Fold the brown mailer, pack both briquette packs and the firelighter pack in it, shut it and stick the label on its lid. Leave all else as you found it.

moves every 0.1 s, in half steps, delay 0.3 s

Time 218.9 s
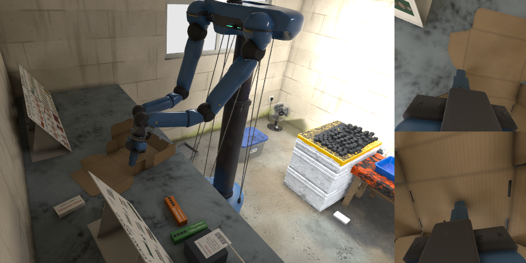C532 R438724547502597475422517560000e490660620 L439705495480595476424500565000e525649537

L511508517
L521496526
L527490532
L529492536
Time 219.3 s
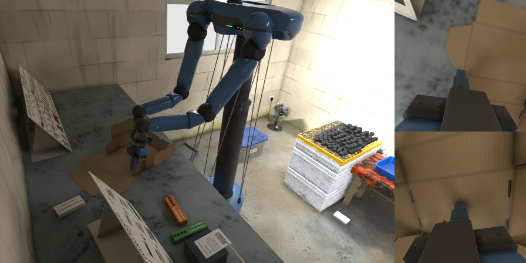C532 R438724547502597475422517560000e490660620 L440713496479595476424500565000e526649537

L529494539
L532500538
L531500537
L531506537
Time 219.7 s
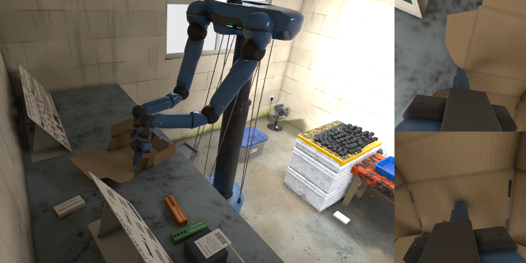C532 R438724547502597476422517560000e489660620 L443708500478594475424500565000e531653540

L531512537
L528518533
L525522531
L521524526
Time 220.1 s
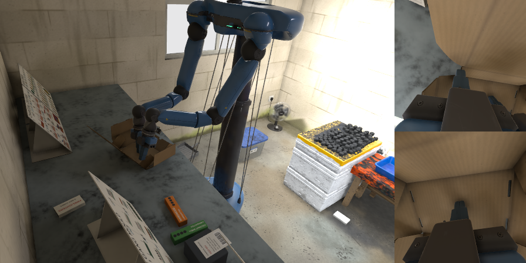C532 R438724547502597475422517560000e490660620 L449705508478594475424500565000e538657544

L516524520
L510522514
L509520508
L507520504
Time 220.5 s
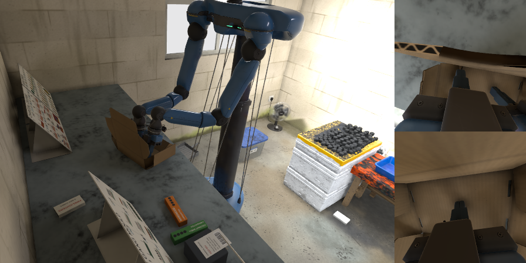C532 R438724547502597475422517560000e490660620 L455707515479595476424500565000e544659548

hold
hold
R500500500501504498500
R498472499501506498500
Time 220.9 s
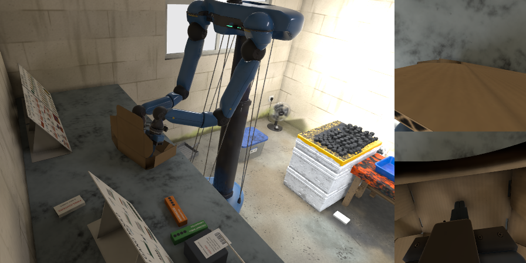C532 R438724547502597475422517560000e490660620 L456707517479595476424500565000e546660548

R496446495501506498500
R496434502500506500500
R497434534504504508500
R497436570508502517500
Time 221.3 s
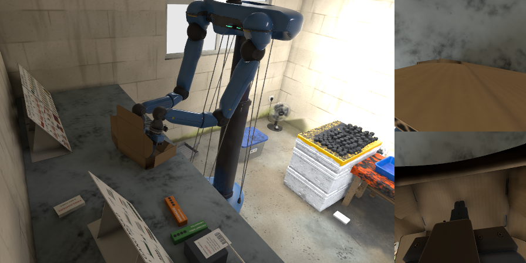C532 R438720547502597476423517562000e490661621 L456707517479595476424500565000e546660549

R497436584510502521500
R495438588509502518500
R479458597507500512500
R465484599
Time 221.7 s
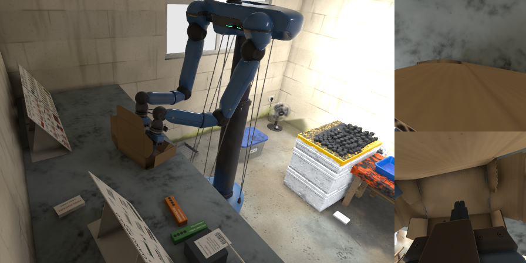C532 R438705557493598479424508565000e494662625 L456707517479595476424500565000e546660549

R466510576503500499500
R475528546504500498500
R486532522
R492526504
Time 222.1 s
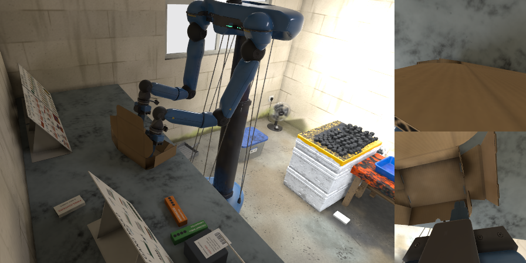C532 R433697578486597482424501565000e501664635 L456707517479595476424500565000e546660549

R491514492503500499500
R489514483505500496500
R482516476506500494500
R478520471507500493500
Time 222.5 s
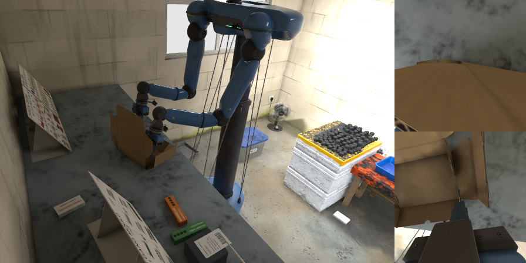C532 R430702582486598484424500565000e501664636 L456707517479595476424500565000e546660549

R478522468510500492500
R478524468512500489500
R478528468512500489500
R480530472511500491500
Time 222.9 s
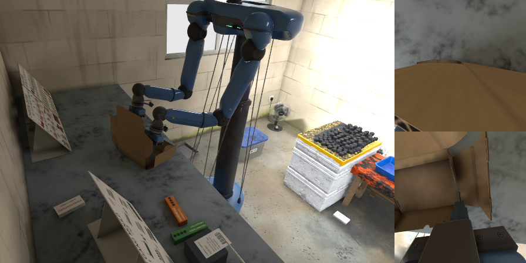C532 R426703576490599488424500565000e495663631 L456707517479595476424500565000e546660549

R485532476508500491500
R487532480507500493500
R492532487506500494500
R496528495
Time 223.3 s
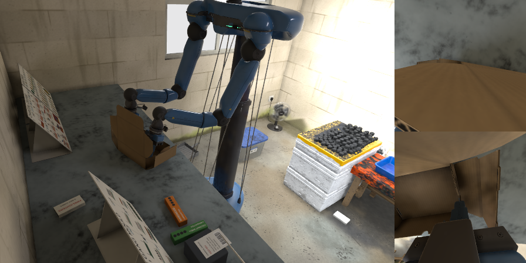C532 R421707569497600496424500565000e485660622 L456707517479595476424500565000e546660549

R502522501502502497500
hold
hold
L518494517503500495500
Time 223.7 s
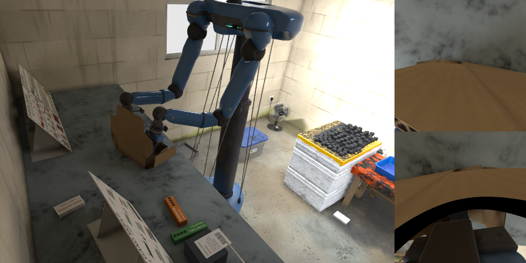C532 R419711567499600499424500565000e481657618 L456707517479595476424500565000e546660549

L531470530507500493500
L527450532506500494500
L526442529505500496500
L524426511501500503500
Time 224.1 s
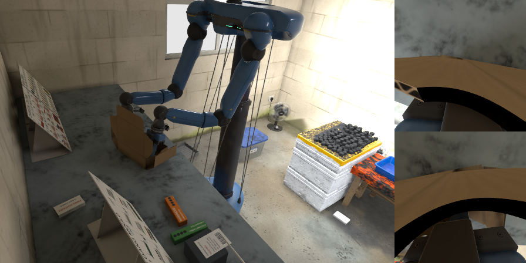C532 R419711566500600499424500565000e481657618 L459706520481595477424500565000e547661549

L525416488498500511500
L548438457502500516500
L573474431505500518540
L581520424507500519540
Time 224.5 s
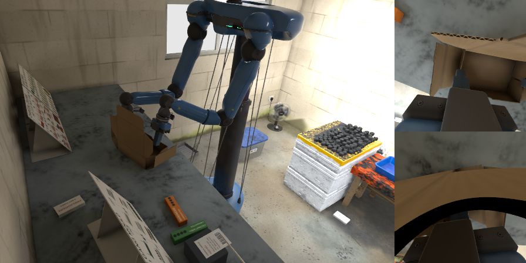C532 R419711566500600499424500565000e481657618 L465691524479596479424498565000e550662550

L576558433509498518540
L551594455508498517540
L524614478506498513540
L503604495504498512500
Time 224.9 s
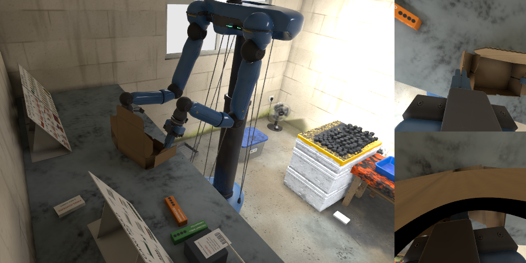C532 R419711566499600499424500566000e481657618 L481689510466593483426484565010e565664551

L490580508504498515500
L478530519507498522500
L467486524510496528500
L461472529511494531500
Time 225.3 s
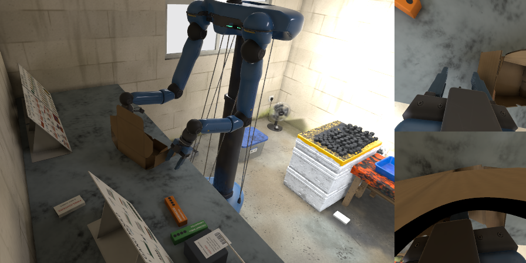C532 R419711566500600499424500565000e481657618 L486711506456589488427473563057e577664557

L458476534511494531500
L453484538511494531500
L450492539510494528500
L450502539508496520500
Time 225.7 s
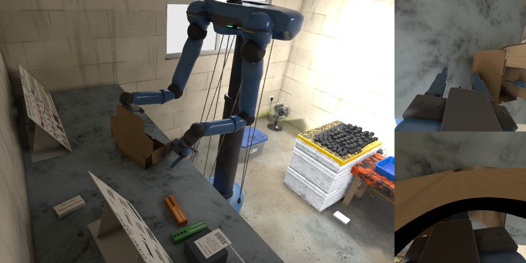C532 R419711566500600499424500565000e481657618 L479709511439578492433453557057e581664560

L449506541507500512500
L447508544502502501500
L446510546494502491497
R501520503 L459516533486502478500
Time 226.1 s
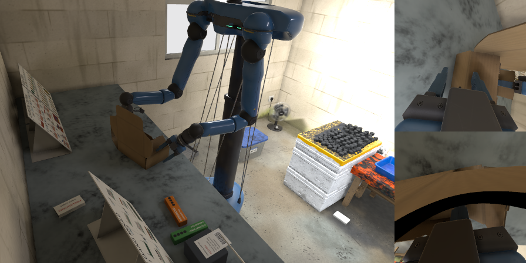C532 R420711566499600499424500565000e481657618 L469707520425566494441438551057e584664560

L478516514477500470494
L491514503472500467500
L496514499471500464500
L497516498473500465497
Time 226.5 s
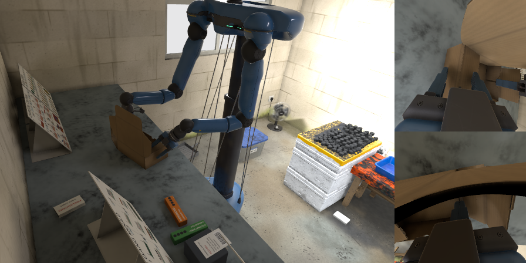C532 R420711566500600499424500565000e481657618 L461709528432572489436447556057e578664556

L497518498473500468492
L499522497473500468500
L499524497475500469488
L502524494486500481500
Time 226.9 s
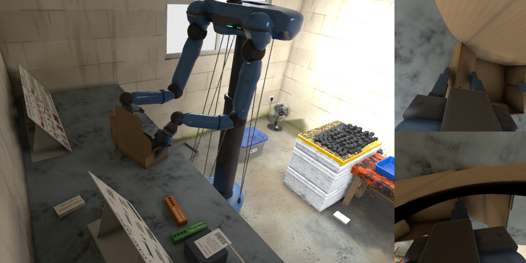C532 R420711566500600499424500565000e480657618 L460712528451583472426478564044e569664554

L502526494496500495490
L504528493500500500489
L504530493501500498500
L506534492
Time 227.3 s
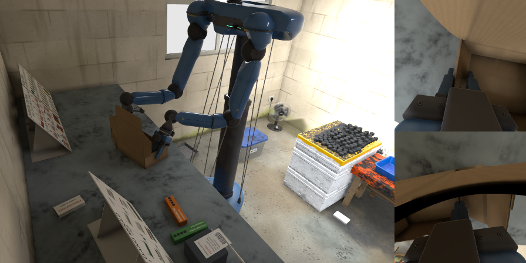C532 R420711566499600499424500565000e481657618 L461716527465585460424500565030e561664554

L508536488501500498490
L507522490501500498478
hold
hold
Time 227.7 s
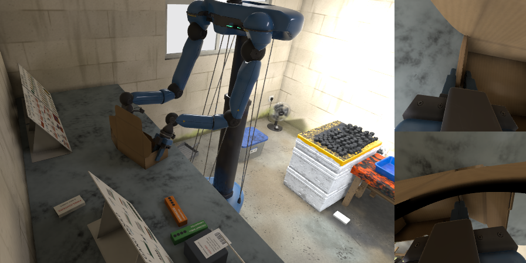C532 R419711567499600499424500565000e481657618 L462719526465585460425500566019e562664554

L502516497
L502520497
L502526497
hold
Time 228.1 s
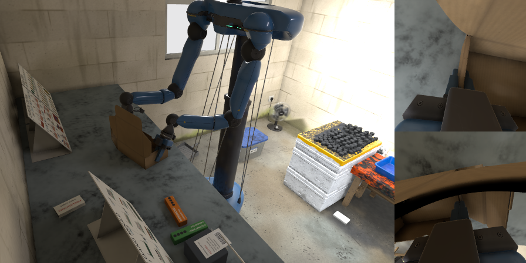C532 R419711567499600499424500566000e480657618 L463720526465585460425499566013e562664554

hold
hold
hold
hold
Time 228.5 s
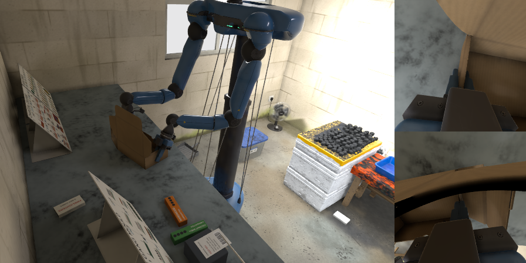C532 R420711566499600499424500565000e480657618 L463720526465585460425500566013e562664554

L502530497501500498507
L501536496
L502540497
L502544497501500498507
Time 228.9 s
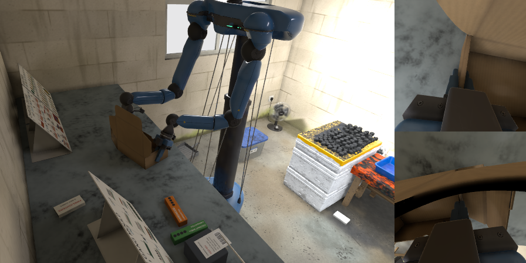C532 R420711566499600499424500565000e481657618 L463720526465585460425500566013e562664554

L501542496
L501540496497500501510
L500538493496500502505
hold
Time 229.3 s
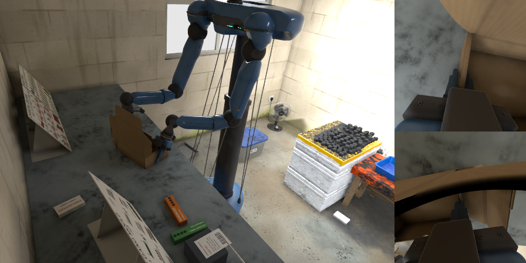C532 R420711566499600499424500565000e481657618 L463722526466586461424500565014e561664554

hold
hold
hold
hold
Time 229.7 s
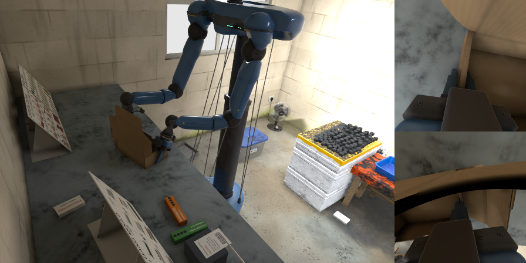C532 R420711566499600499424500565000e481657618 L463722526467587463425499566019e561664554

L498520492
L496510492493496503481
L496508492
L494510494492498504500
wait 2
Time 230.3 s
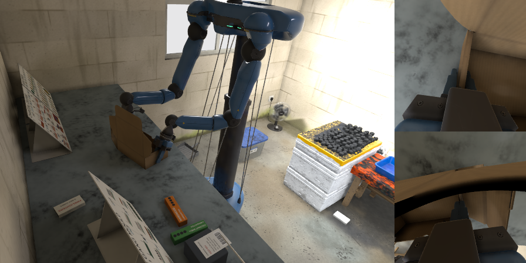C532 R420711566499600499424500565000e481657618 L463722526467587463424500566019e561664554

hold
hold
hold
L495518497496500502507
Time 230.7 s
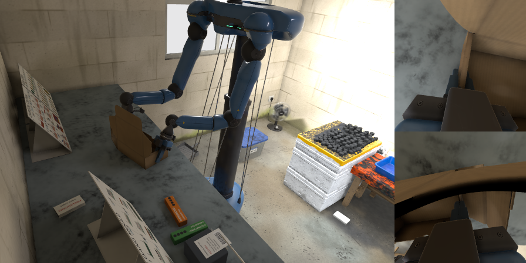C532 R420711566499600499424500565000e481657618 L463722526466586461424500565013e561664554

L495524497
L495528497
L496532495
L496536495497498501507
L496538495497498501510
L496538495496498502505
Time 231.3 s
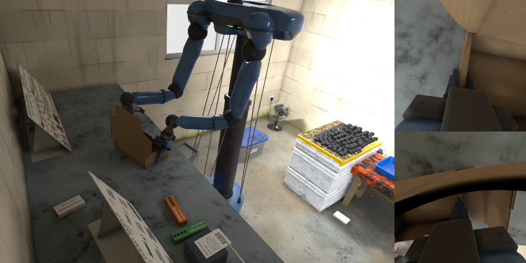C532 R420711566499600499424500565000e480657618 L463722526466586461424500565014e561664554

hold
hold
L498534492492498502500
hold
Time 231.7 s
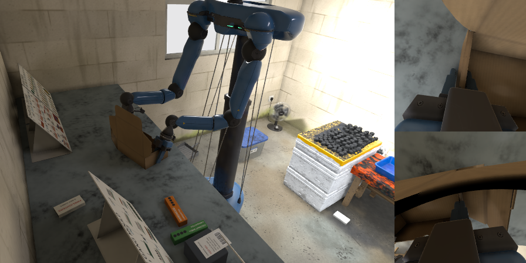C532 R420711566499600499424500565000e480657618 L463722526466586463424499566024e561664554

hold
R499516504 L497516491
R499514504 L497502491492496502481
R499512504 L496500492
hold
